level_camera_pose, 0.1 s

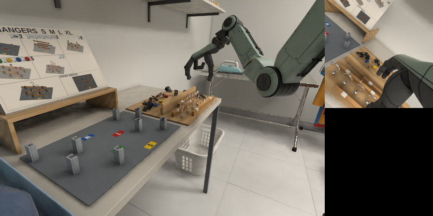R 185 168 887, 0 100 -1, -91 0 42, 83, tips 20 4 149, 30 105 150, 8 108 150, -14 48 80. Base. Camera 346, 1 36 93, 100 -2 0
R546542472500600499409500542083t500500500i500500500m500500500r500500500 B500500500

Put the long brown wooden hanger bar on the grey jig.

R554551480500600500412500547064t500511500i500490500m500490500
